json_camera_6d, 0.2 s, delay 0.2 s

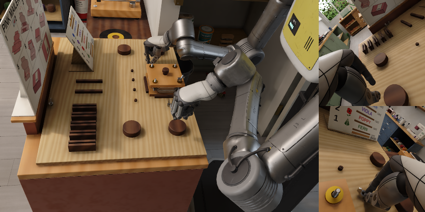R -39 -188 1208, -17 68 72, -75 -56 35, 0, tips 17 43 134, 20 56 136, 6 47 77, -11 44 69. L 69 31 897, -19 73 66, 95 -3 30, 6, tips 16 -35 134, 17 -67 136, 7 -47 80, -11 -44 71. Base. Camera 735, 11 -72 -69
{"right": {"position": [-0.039, -0.188, 1.208], "rotation": [-0.635, 0.482, -0.603, -0.754, -0.558, 0.348], "gripper": 0.000, "thumb": [0.017, 0.043, 0.134], "index": [0.020, 0.056, 0.136], "middle": [0.006, 0.047, 0.077], "ring": [-0.011, 0.044, 0.069]}, "left": {"position": [0.069, 0.031, 0.897], "rotation": [-0.243, -0.686, 0.686, 0.952, -0.034, 0.304], "gripper": 0.006, "thumb": [0.016, -0.035, 0.134], "index": [0.017, -0.067, 0.136], "middle": [0.007, -0.047, 0.080], "ring": [-0.011, -0.044, 0.071]}, "base": [0.000, 0.000, 0.000]}

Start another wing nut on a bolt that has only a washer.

{"right": {"position": [-0.038, -0.193, 1.204], "rotation": [-0.635, 0.482, -0.603, -0.754, -0.558, 0.347], "gripper": 0.000, "thumb": [0.018, 0.052, 0.131], "index": [0.019, 0.048, 0.133], "middle": [0.007, 0.047, 0.072], "ring": [-0.011, 0.045, 0.064]}, "left": {"position": [0.069, 0.031, 0.897], "rotation": [-0.243, -0.686, 0.685, 0.952, -0.034, 0.304], "gripper": 0.006, "thumb": [0.016, -0.034, 0.134], "index": [0.017, -0.068, 0.135], "middle": [0.007, -0.048, 0.079], "ring": [-0.011, -0.044, 0.071]}, "base": [0.000, 0.000, 0.000]}
